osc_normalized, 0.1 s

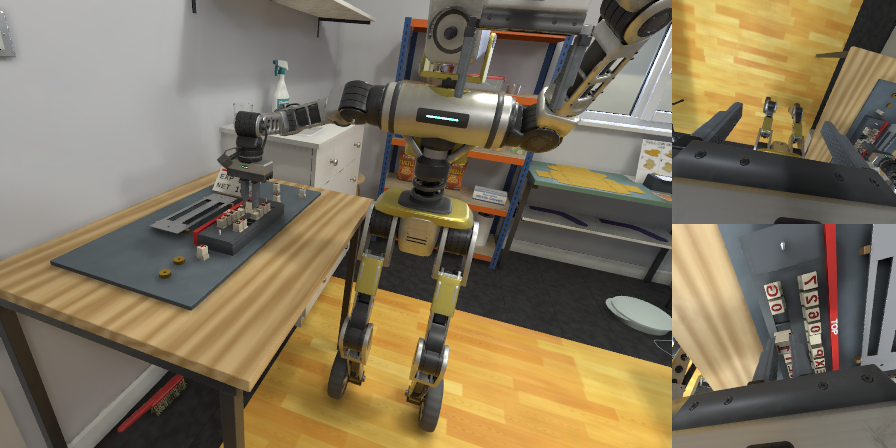R 215 -449 105, 0 0 -100, 0 -100 0, 17. L 458 83 464, 0 0 -100, 0 -100 0, 110. Base. Camera 1000 20 491, -87 -24 -43, -31 95 9

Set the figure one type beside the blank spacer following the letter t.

[0.002, 0.001, -0.011, 0.000, 0.000, 0.000, 0.76, 0.000, 0.000, 0.000, 0.000, 0.000, 0.000, -1.00, 0.000, 0.000, 0.000]
